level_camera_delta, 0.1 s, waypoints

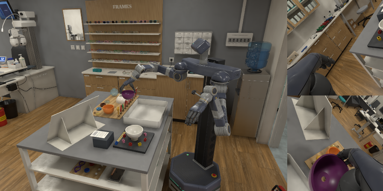R -150 619 1598, 0 100 0, -100 0 -8, 96, tips 14 -16 121, 21 110 121, 4 109 124, -13 104 122, -28 103 103. L 303 625 1080, -17 98 -14, 73 22 65, 96, tips 15 12 123, 21 -106 124, 4 -106 125, -13 -107 122, -28 -104 102. Base. Camera 1688, -1 38 93, 100 2 0

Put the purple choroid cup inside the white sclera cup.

R517497401500497500500t499514503i499490503m500489502r500498501l500500500 L500500500500499500500 B501500499
